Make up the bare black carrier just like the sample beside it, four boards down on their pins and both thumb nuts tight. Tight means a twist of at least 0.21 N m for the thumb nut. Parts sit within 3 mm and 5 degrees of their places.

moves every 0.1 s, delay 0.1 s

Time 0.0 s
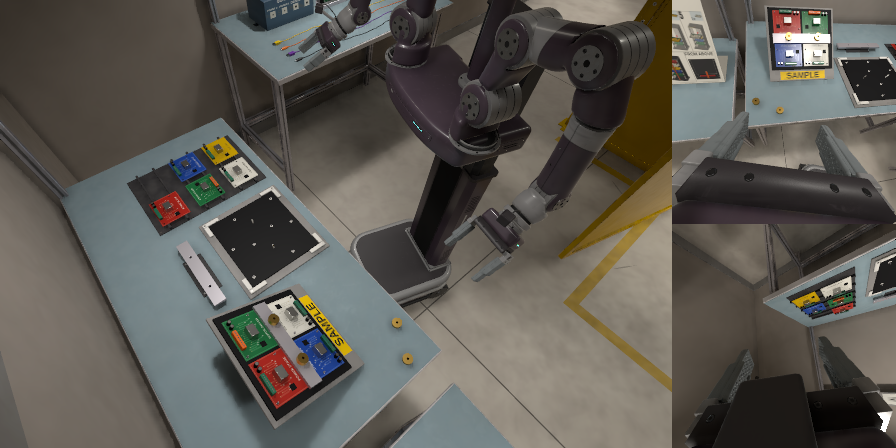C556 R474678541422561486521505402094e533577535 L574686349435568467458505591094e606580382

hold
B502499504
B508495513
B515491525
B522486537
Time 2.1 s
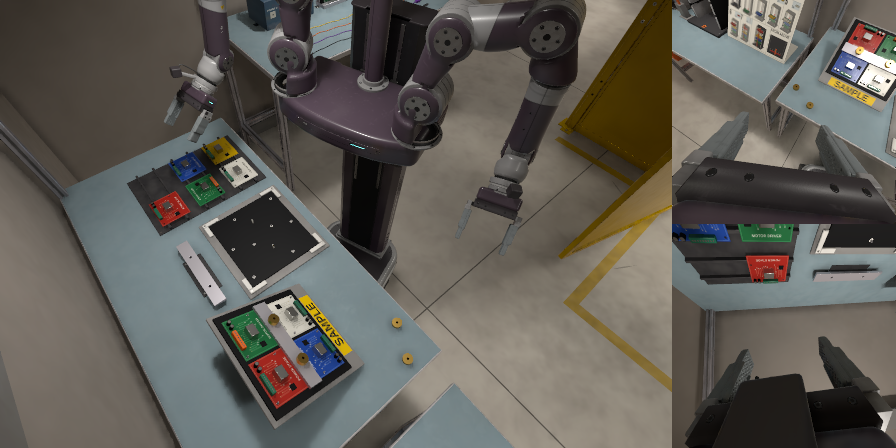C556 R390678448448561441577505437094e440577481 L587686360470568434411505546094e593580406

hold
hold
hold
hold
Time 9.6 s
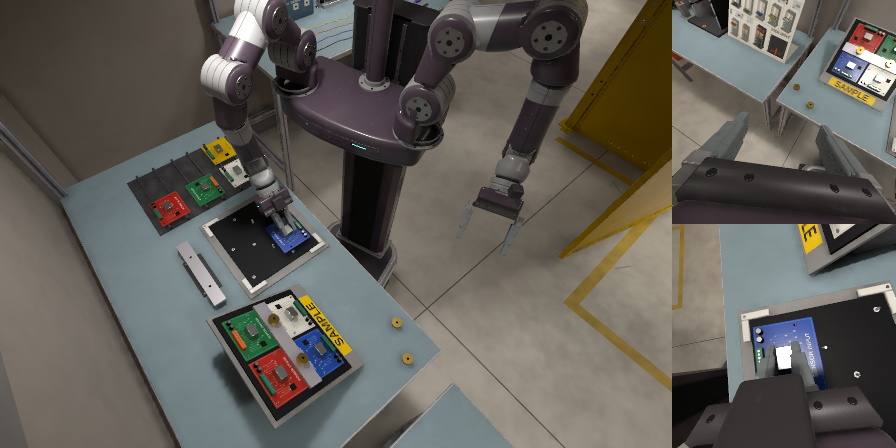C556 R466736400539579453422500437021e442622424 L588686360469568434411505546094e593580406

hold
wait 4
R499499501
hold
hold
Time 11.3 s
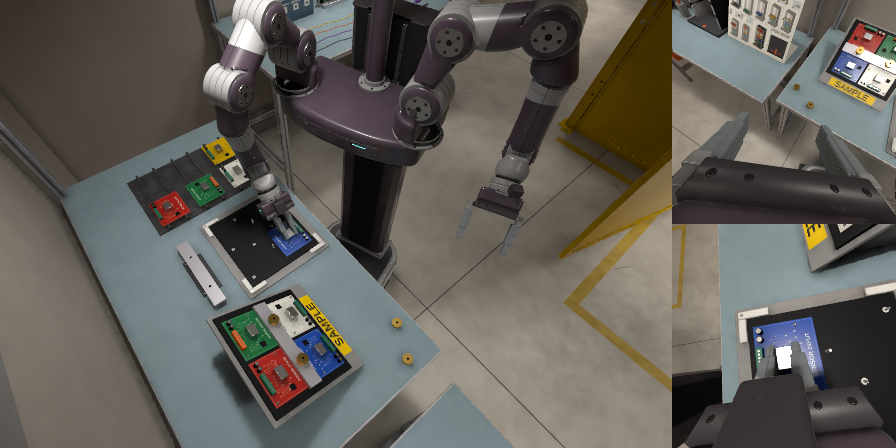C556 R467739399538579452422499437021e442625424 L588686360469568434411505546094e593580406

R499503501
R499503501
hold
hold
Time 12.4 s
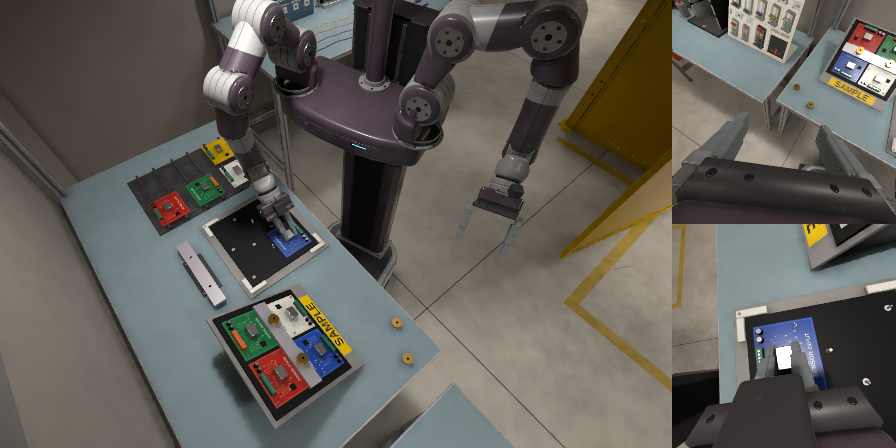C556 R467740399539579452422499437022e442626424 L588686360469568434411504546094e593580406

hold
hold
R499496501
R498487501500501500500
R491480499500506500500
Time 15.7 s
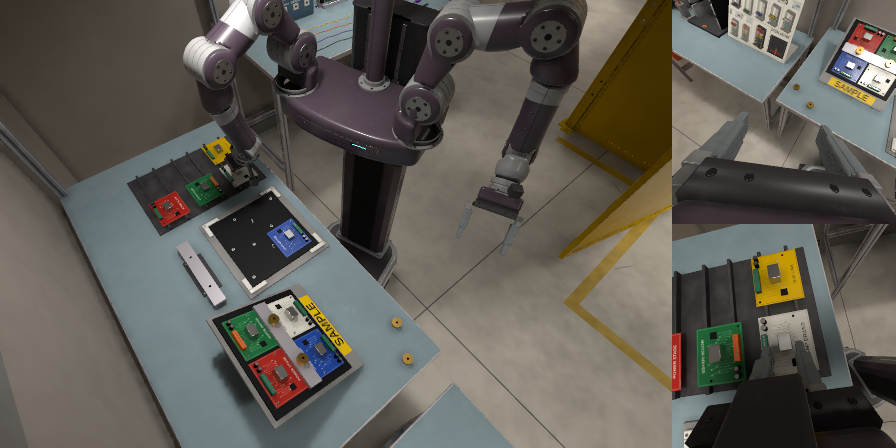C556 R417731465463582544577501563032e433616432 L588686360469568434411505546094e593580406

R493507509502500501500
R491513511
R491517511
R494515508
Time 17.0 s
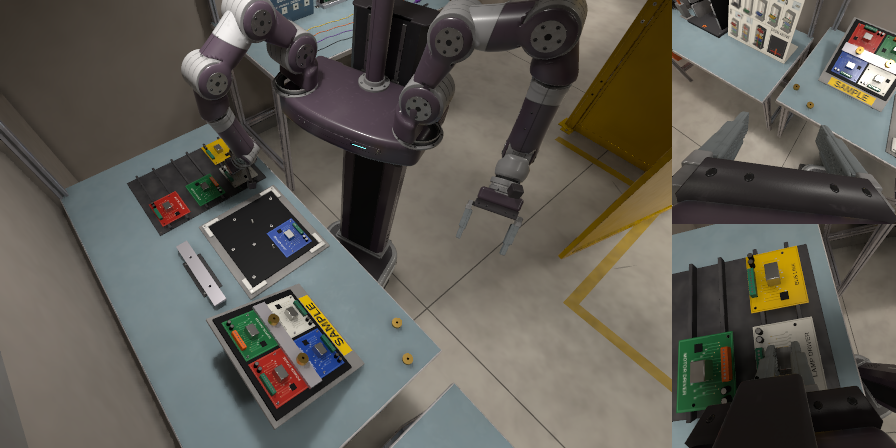C556 R413740470462580546577501563021e427625436 L588686361469568434411505546094e593580406

R499498500500499500500
R497491497500497500500
R494483491500494500500
R486479479500484500500
R478478467500475500500
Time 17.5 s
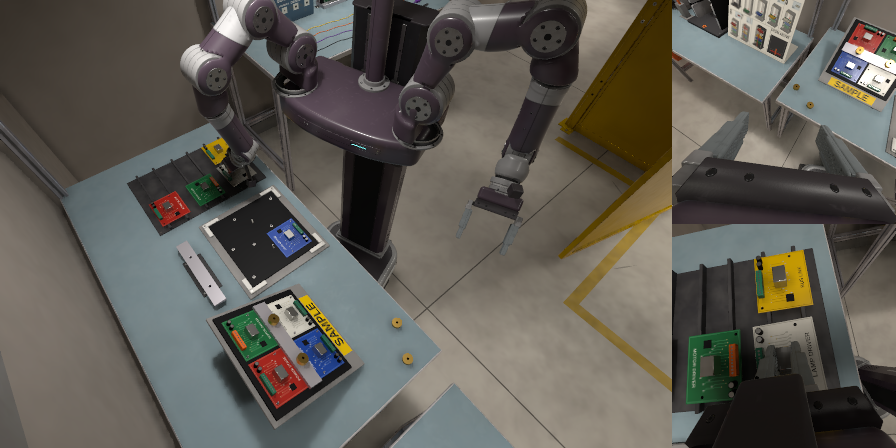C556 R411735467458581542572501569021e429619436 L588686361469568434411505546094e593580406

R476481459500468500500
R477486456500464500500
R480489457500462500500
R485492460500462500500
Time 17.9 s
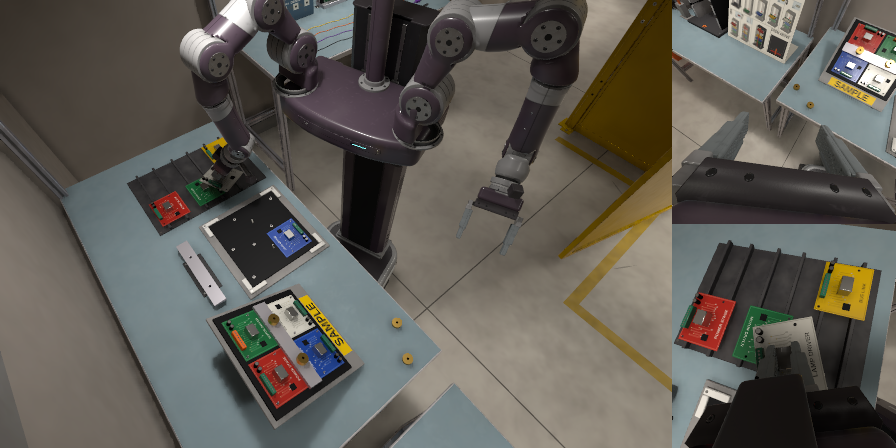C556 R402727451444580522536500593021e431612435 L588686360469568434411505546094e593580406

R490494462499462500500
R495496465499462499500
R500497469499462499500
R506498472499462499500
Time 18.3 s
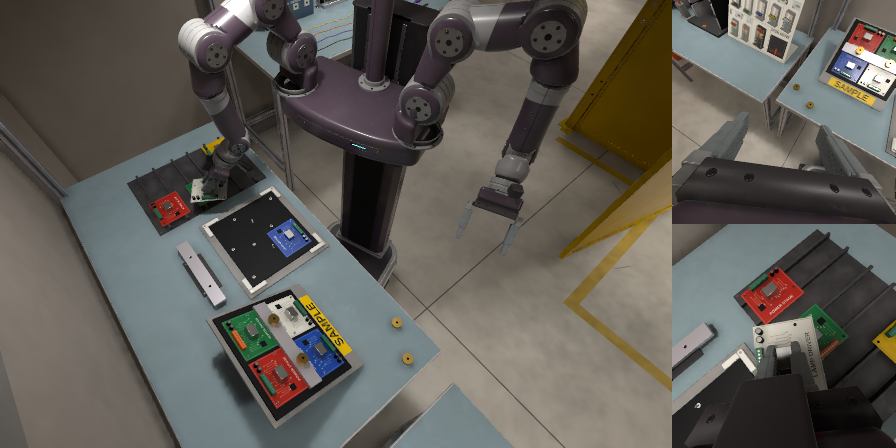C556 R397724434441580489480499598021e430609439 L588686361469568434411505546094e593580406

R510498475499463499500
R515499478499462499500
R520501482499462499500
R524502486499462499500
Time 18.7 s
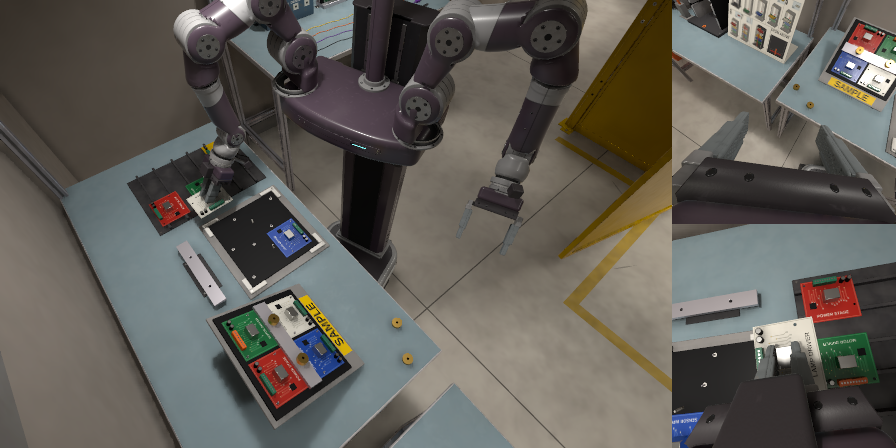C556 R401724422457581459430499571021e426608446 L588686361469568434411505546094e593580406

R529503490499462499500
R534503494499462499500
R538504498499462499500
R542506502500462499500
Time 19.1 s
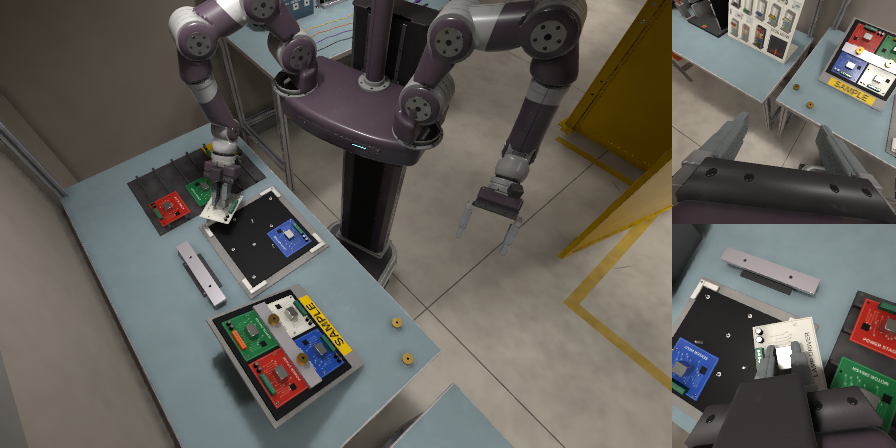C556 R414725417486581442402499521021e421610450 L588686361469568434411505546094e593580406

R547508506500462499500
R550510509500463499500
R548513511499466499500
R543514512500471499500
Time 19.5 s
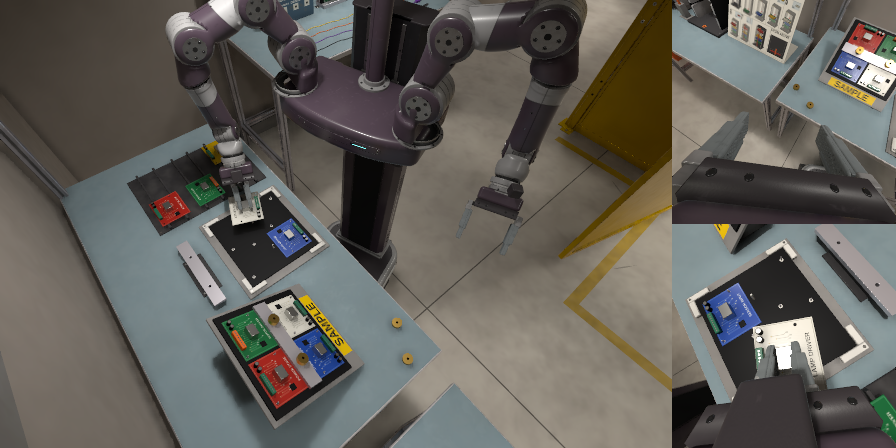C556 R434728419520581445406499465021e419613449 L588686361469568434411505546094e593580406

R530514510500480500500
R517513506500489500500
R507508503
R501504502
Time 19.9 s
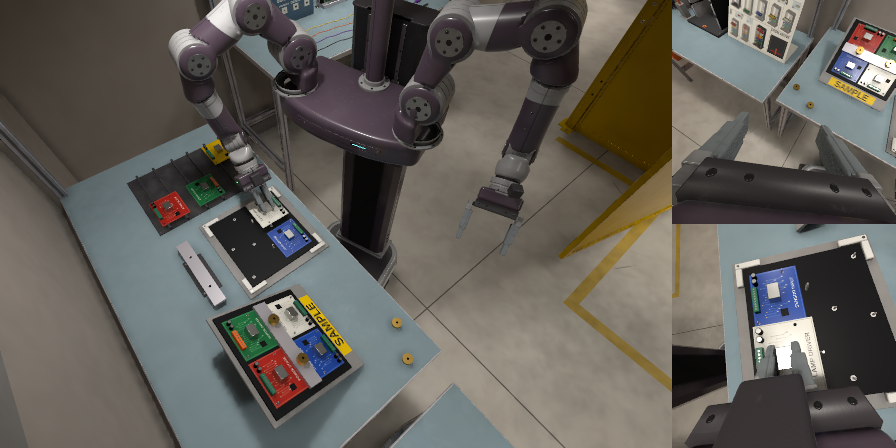C556 R448735422537581454423499437021e419621445 L588686360469568434411505546094e593580406

R499501501500500500500
hold
hold
hold
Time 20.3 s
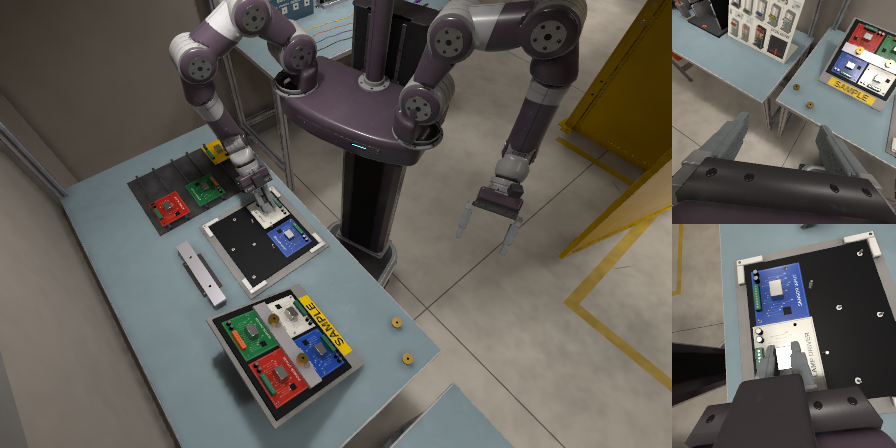C556 R448736423537581454423499437021e419621445 L588686361469568434411505546094e593580406

R500501501
R500502501
R499503501
R499504502
R500505501
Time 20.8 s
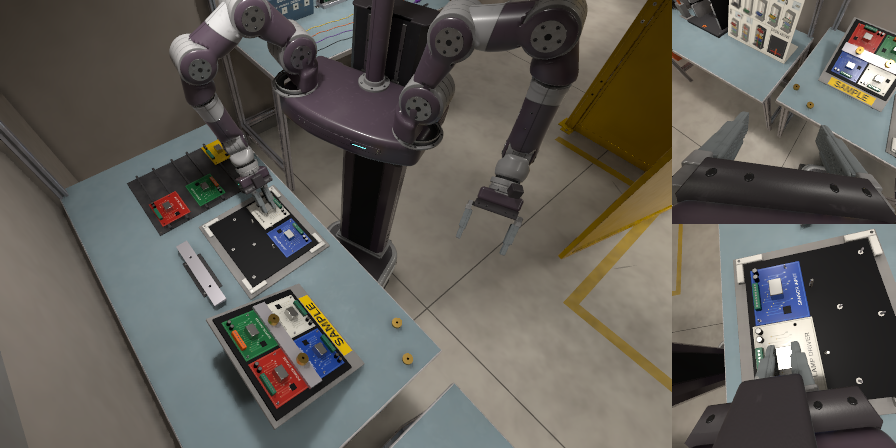C556 R448737423537581454423499437021e419622446 L588686361469568434411505546094e593580406

R500505500
R500504501
R500504501
R500504500
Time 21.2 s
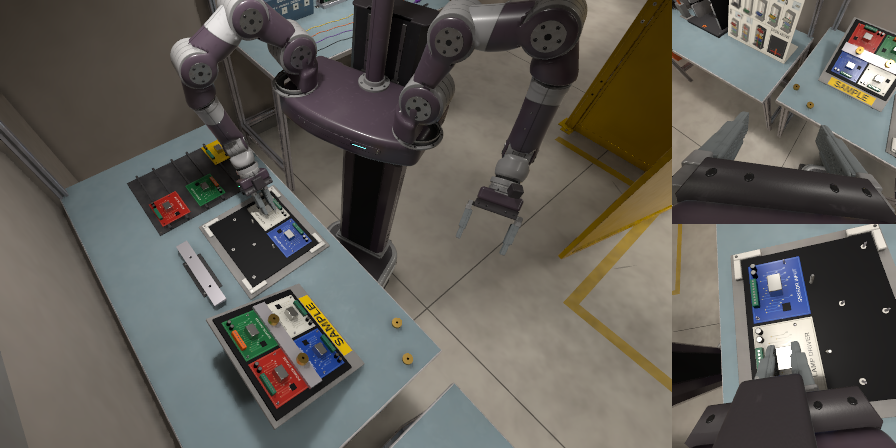C556 R448739423537581454423499437021e418625446 L588686361469568434411505546094e593580406

R500503500
R500502501
hold
R500499500500500500500
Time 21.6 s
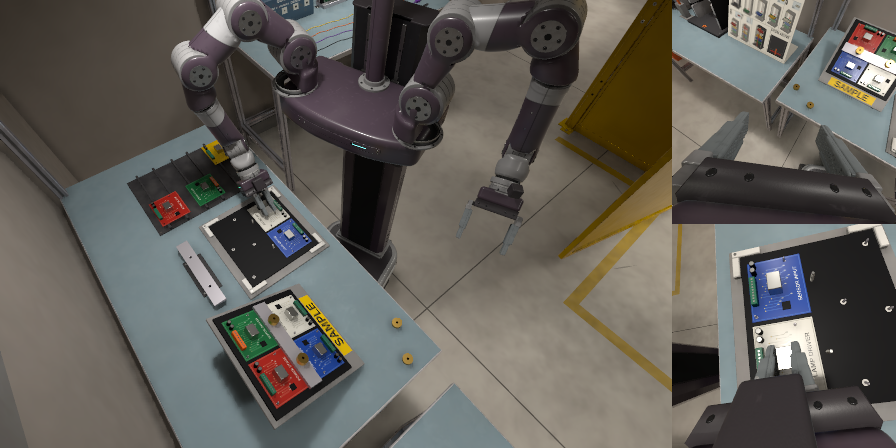C556 R448741423537580453423499437021e418626446 L588686361469568434411505546094e593580406

hold
R500500501
R500500501
hold
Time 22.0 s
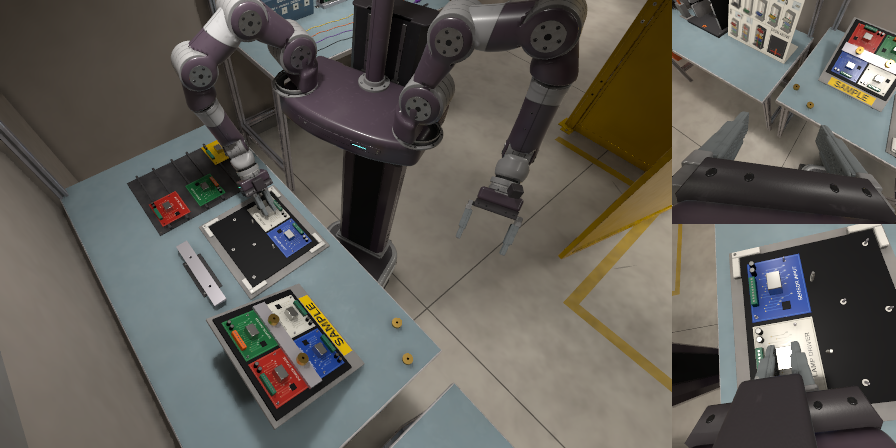C556 R448741423537580453423499437021e418626446 L588686361469568434411505546094e593580406

hold
R500500500500500500511
hold
hold
R500499501
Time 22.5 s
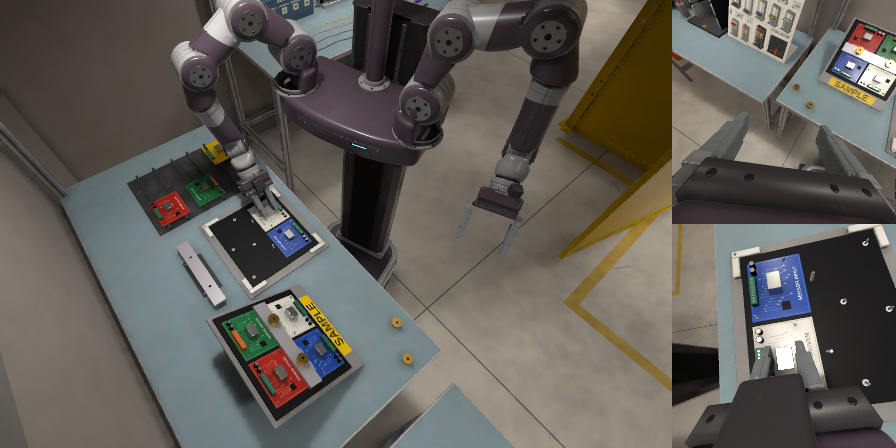C556 R448741423537580453423499437032e418626446 L588686361469568434411505546094e593580406

hold
R499491501501501500500
R497482502500502500500
R483475502500508500500
R466472503500517499500
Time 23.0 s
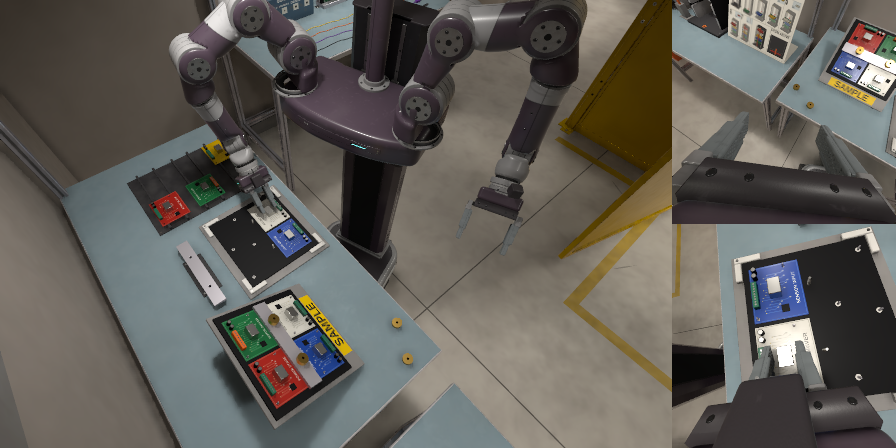C556 R446735423535581452421499439032e418622446 L588686360469568434411505546094e593580406

R452476504499526499500
R442482504498532499503
R437488504499535499500
R435493503499536500503
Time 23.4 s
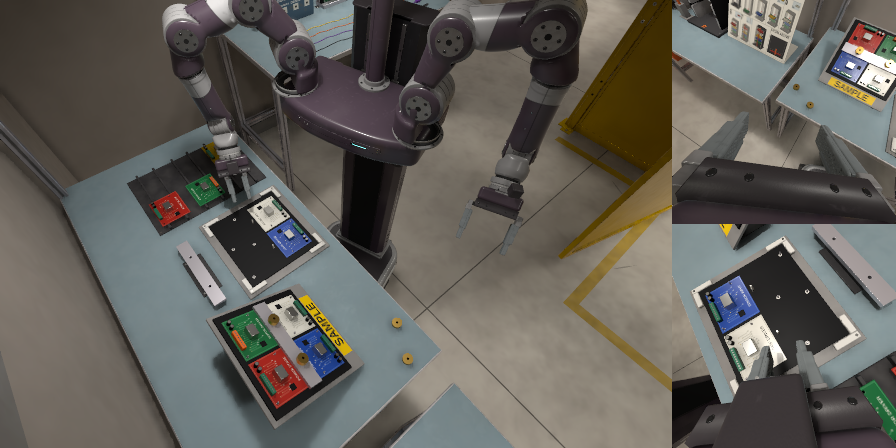C556 R421725426511579440402500482035e413611460 L588686361469568434411505546094e593580406

R434496503499537501500
R435498505499537501500
R434500506499537501500
R434503506499538501500
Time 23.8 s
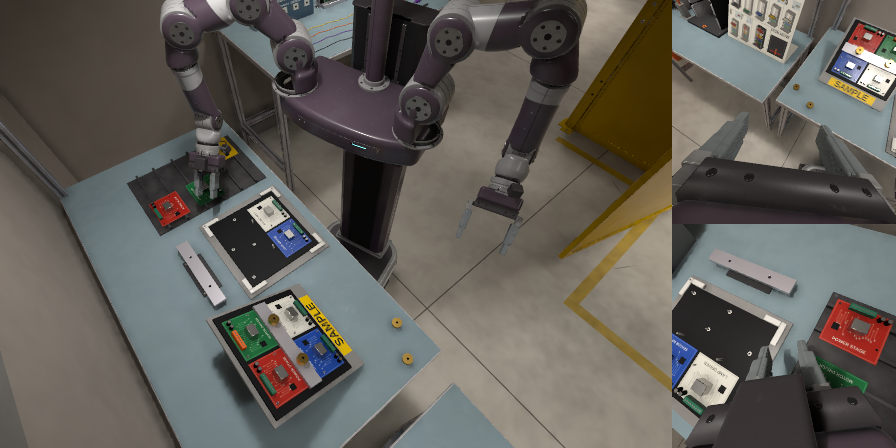C556 R396724427481578441405500530038e412610463 L588686361469568434411505546094e593580406

R439506506499536501500
R447508506500531501500
R461509506500523501500
R477509504500515501500
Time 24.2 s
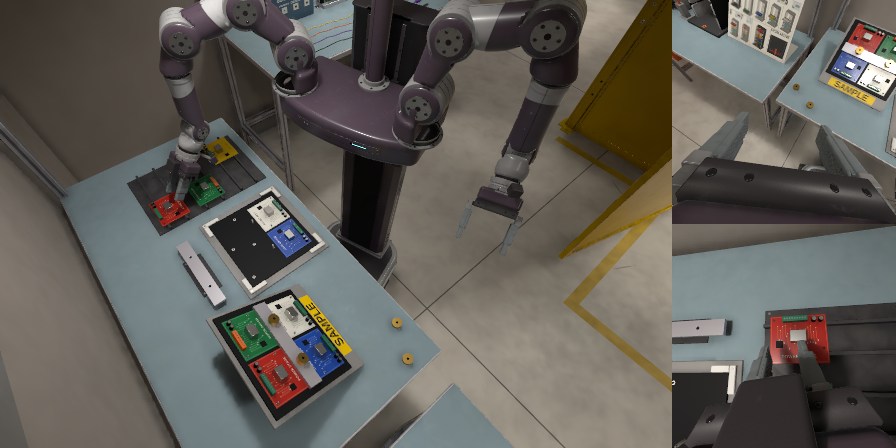C556 R369728430454577456432501573038e410616459 L588686361469568434411505546094e593580406

R489506502500508501500
R497502501
hold
hold
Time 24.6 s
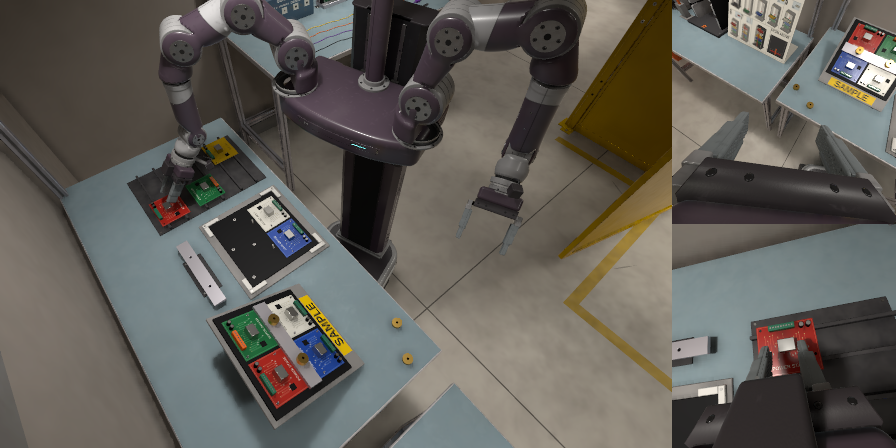C556 R367730430451577459437501578038e410618458 L588686361469568434411505546094e593580406

R495503498501500501500
R490508495
R490514493
R491518493
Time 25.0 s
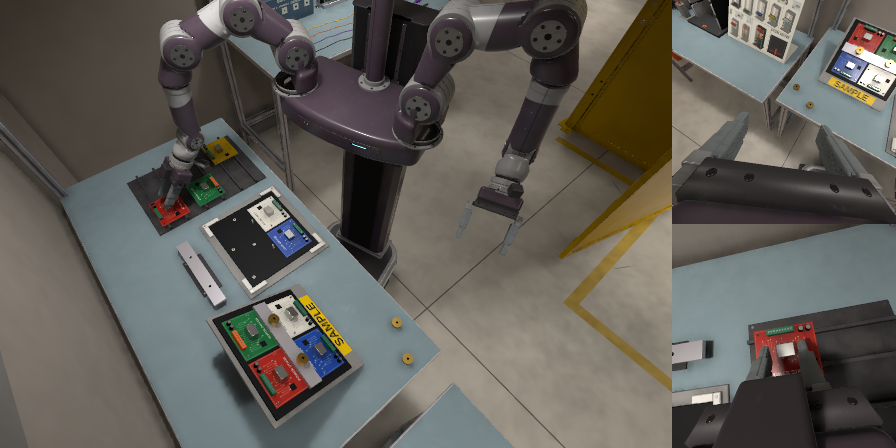C556 R364732429450577460437499578038e409620457 L588686361469568434411505546094e593580406

R494516496500500501500
R498511499
R500505500
hold
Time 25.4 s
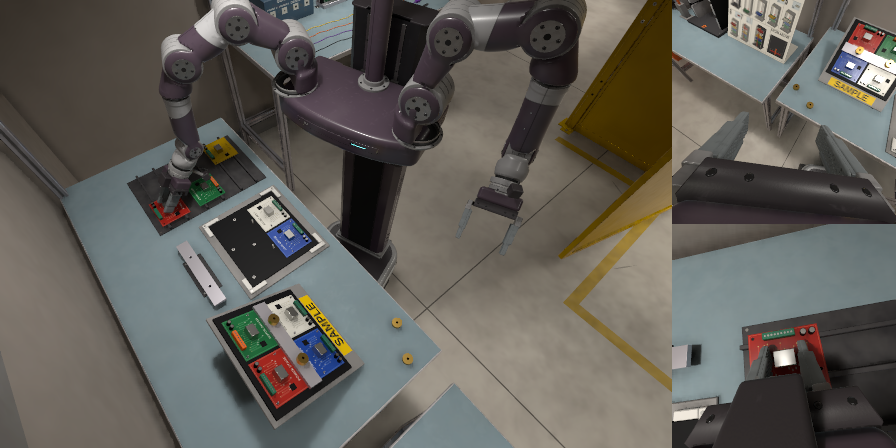C556 R362739427449576460437499578038e408628456 L588686361469568434411505546094e593580406

hold
hold
R500500501500500500482
hold
hold
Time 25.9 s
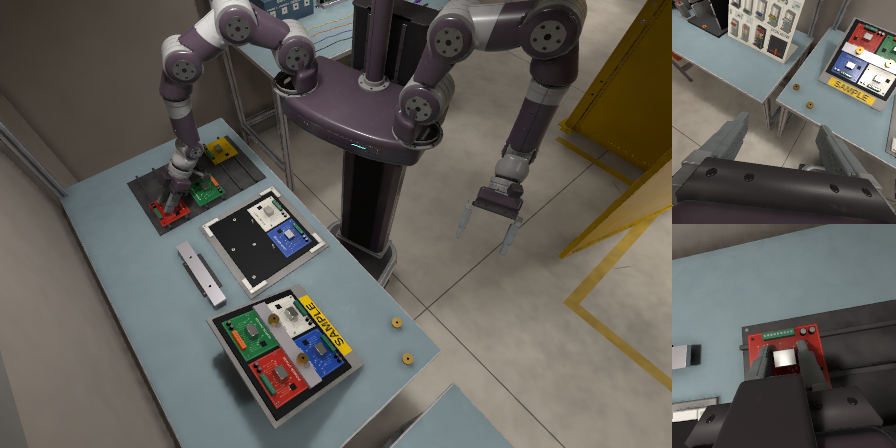C556 R362739427449576460437499578029e408628456 L588686361469568434411505546094e593580406

hold
R501498500
R503491499
R506482497
R515476490
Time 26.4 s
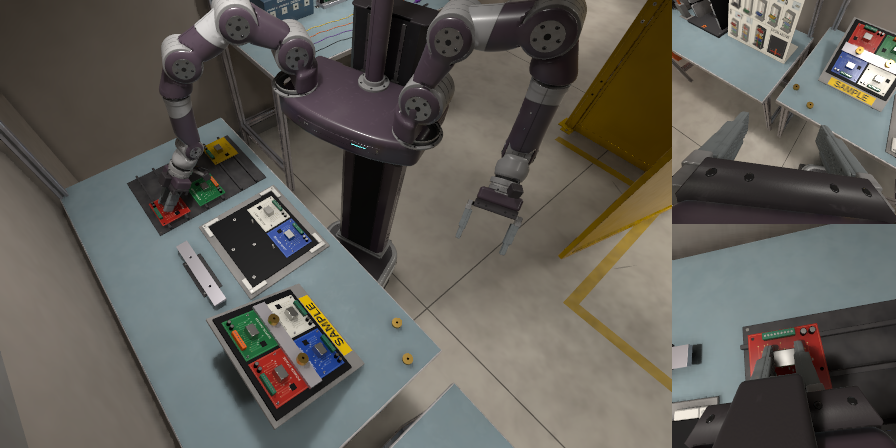C556 R362736427449576460437499578029e409624455 L588686361469568434411505546094e593580406

R528474484
R537477478
R543483475
R545488473
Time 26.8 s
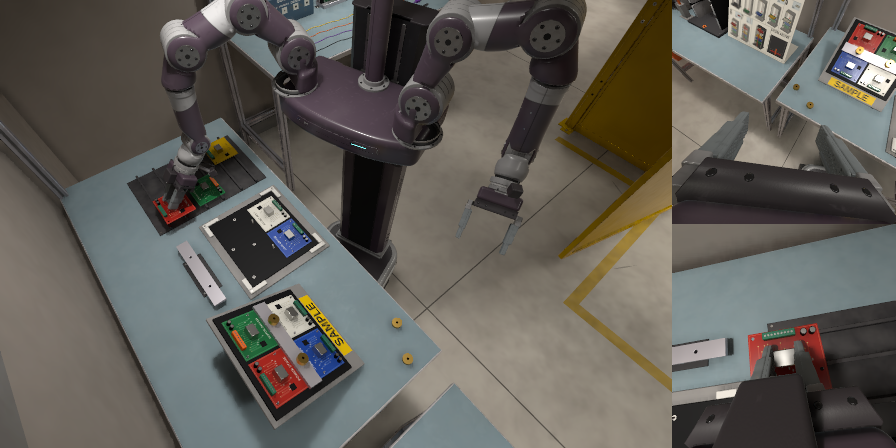C556 R373727420449576460437499578029e415616449 L588686361470568434411505546094e593580406

R546492473
R547495473
R547497473
R547499473
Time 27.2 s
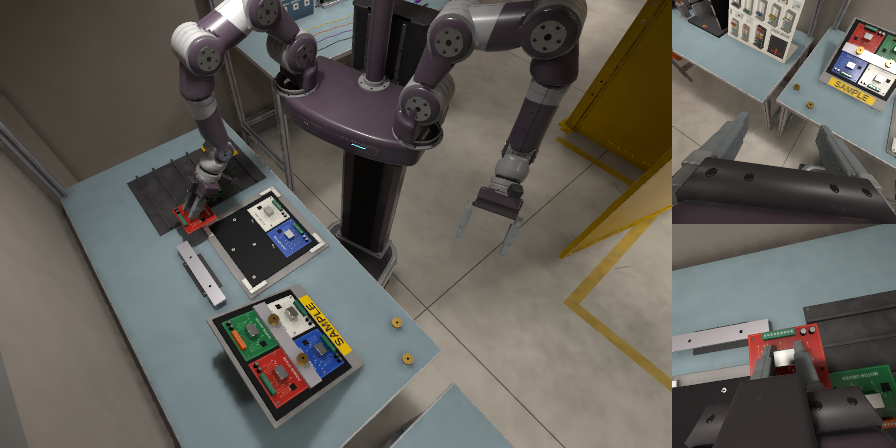C556 R396723406449576460437499578029e432610432 L588686360470568434411505546094e593580406

R546501473
R546504473
R546506473
R545508474
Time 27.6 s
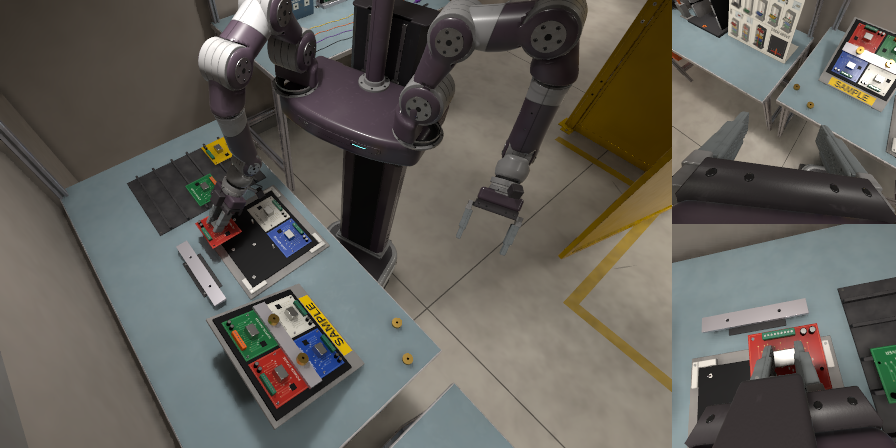C556 R414724395449576460437499578029e446611423 L588686360469568434411505546094e593580406

R544510474
R539513478
R531515482
R520515488
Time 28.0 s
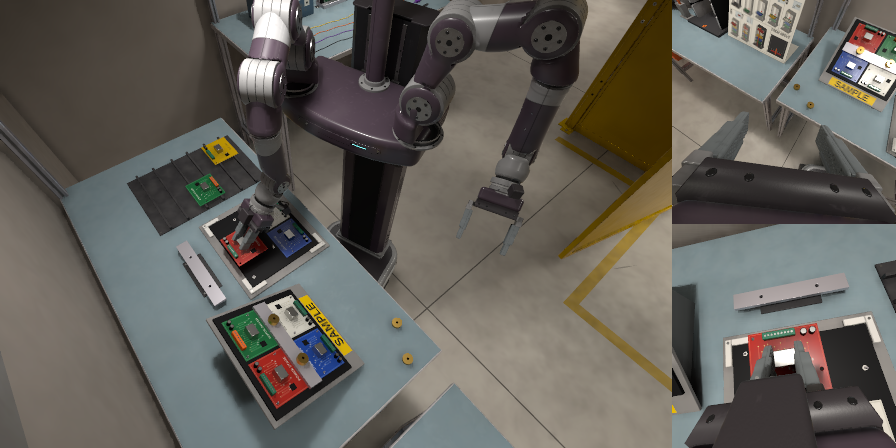C556 R434729384449576460437499578029e464616414 L588686360469568434411505546094e593580406

R509514495
R503508499
R500504501
hold
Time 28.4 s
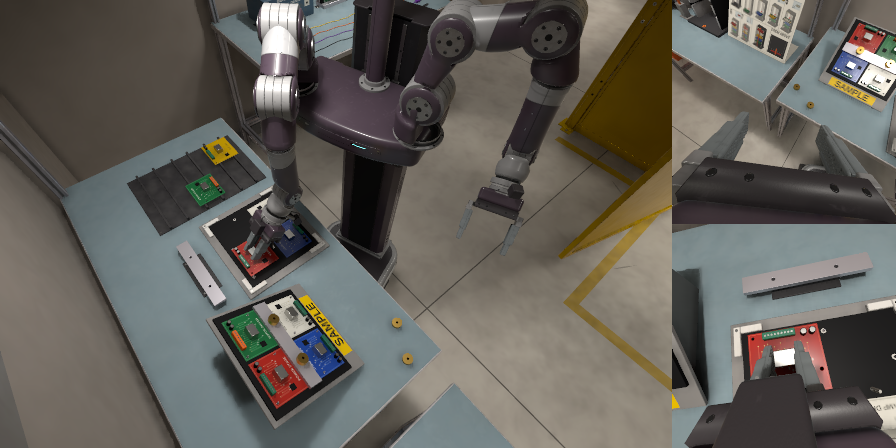C556 R440735380450577460437500578029e470622411 L588686360469568434411505546094e593579407

hold
R500499501
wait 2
R500500501
R500502501
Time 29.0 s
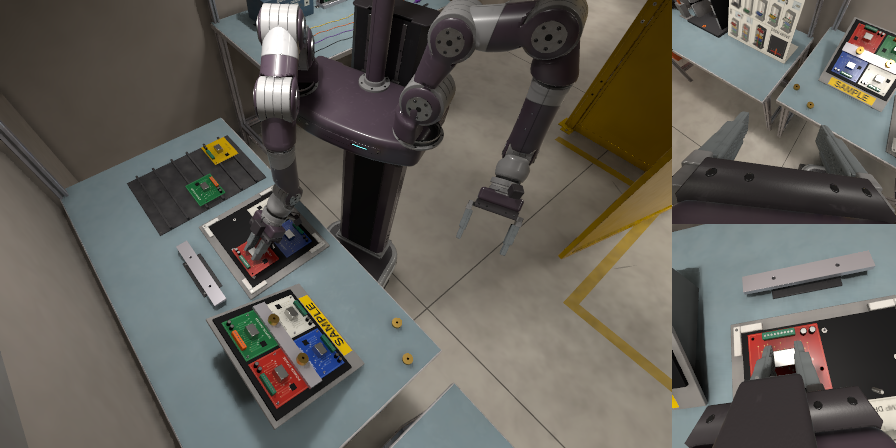C556 R440735380450577460437500578029e470623411 L588686360469568434411504546094e593580406

R500503501
R500503500500500499500
R500503500
R500504501
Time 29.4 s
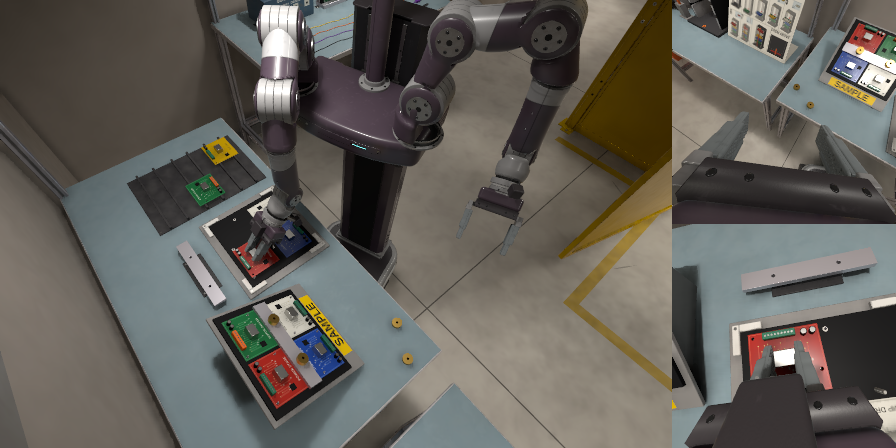C556 R440737380450577460437500578029e469624411 L588686360469568434411504546094e593580406

R500504501
R500504501
R499504501
R499503501
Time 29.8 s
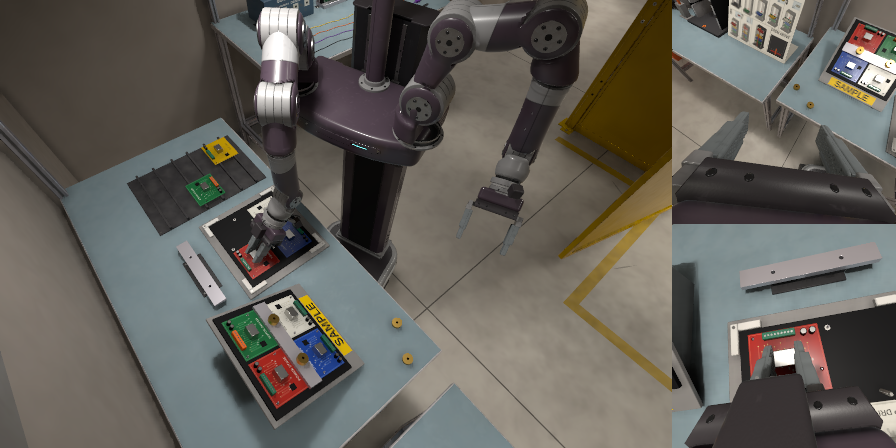C556 R440739380450577460437500578029e470626411 L588686360469568434411505546094e593580407

R500503501
R500503501
hold
hold
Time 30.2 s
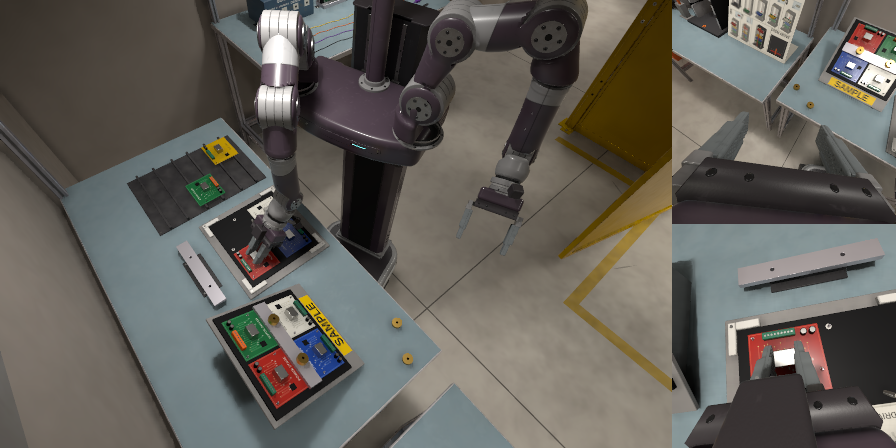C556 R440740380450577460437500578029e470627411 L588686360469568434411505546094e593580406

hold
R499499501500500500500
hold
hold
hold
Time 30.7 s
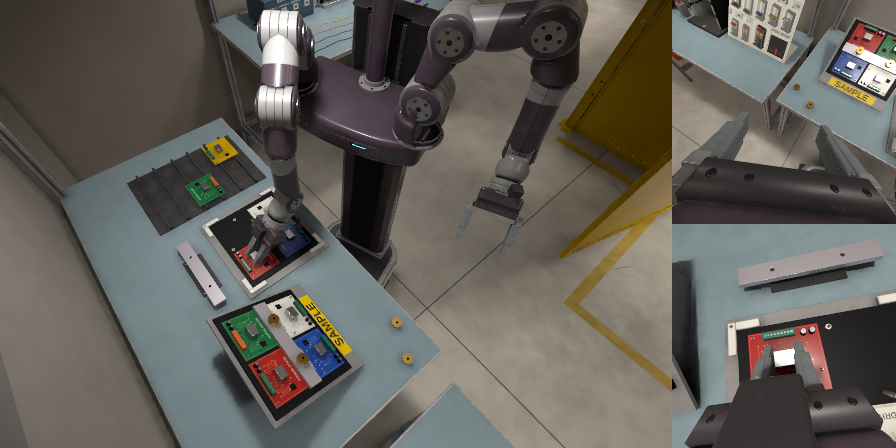C556 R440740380450577460437500578029e470627411 L588686360469568434411504546094e593580407

R500500501500500500511
hold
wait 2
R499499501
R499493501
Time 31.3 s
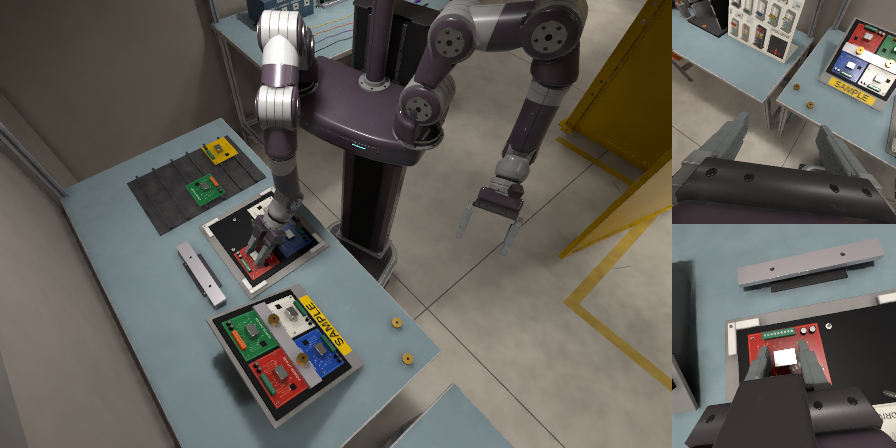C556 R440740380450577460437500578040e470627411 L588686360469568434411504546094e593580406

R500486503500500499500
R495479511500505499500
R487474523500513500500
R478475533500521500500
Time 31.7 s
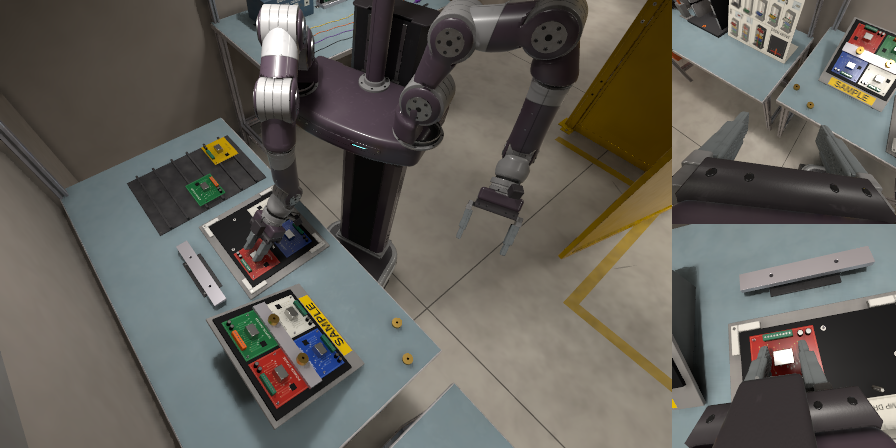C556 R438733383449577462441500581040e469619412 L588686360469568434411504546094e593580406

R470481541500528499497
R466487544501531499500
R464491546501532500497
R464495547501532500500
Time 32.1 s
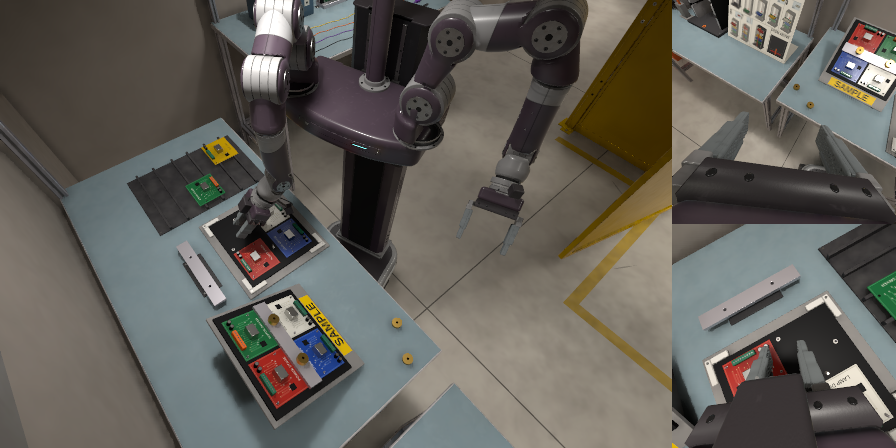C556 R427726398440578482473501596037e463612414 L588686361469568434411504546094e593580406

R464497547501533500500
R465499546501533500500
R466501546500533500496
R466503545500533499500
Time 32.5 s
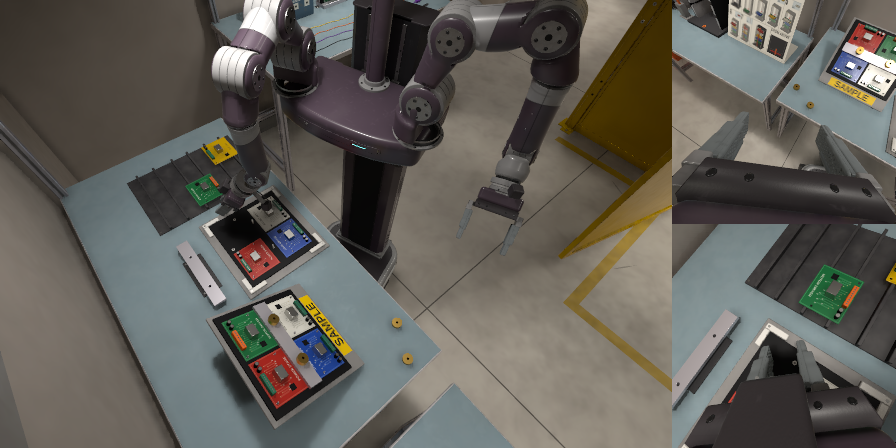C556 R410725421441579516527500596032e445611418 L588686360469568434411504546094e593580406

R466505544500532499500
R470507540500529500500
R475509535500526500500
R481509526500519500500
